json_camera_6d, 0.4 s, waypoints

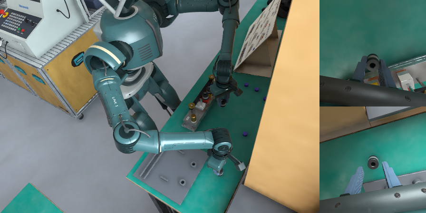R 235 235 937, 17 62 77, -58 69 -43, 43. L 296 -23 1123, 18 62 76, -91 39 -11, 27. Base. Camera 961, -17 -62 -76
{"right": {"position": [0.235, 0.235, 0.937], "rotation": [0.797, 0.367, -0.479, -0.578, 0.694, -0.429], "gripper": 0.043}, "left": {"position": [0.296, -0.023, 1.123], "rotation": [0.364, 0.679, -0.638, -0.914, 0.392, -0.105], "gripper": 0.027}, "base": [0.000, 0.000, 0.000]}

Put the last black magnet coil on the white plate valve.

{"right": {"position": [0.234, 0.235, 0.937], "rotation": [0.797, 0.367, -0.479, -0.578, 0.694, -0.430], "gripper": 0.043}, "left": {"position": [0.272, -0.110, 1.095], "rotation": [0.226, 0.731, -0.644, -0.958, 0.285, -0.012], "gripper": 0.019}, "base": [0.000, 0.000, 0.000]}
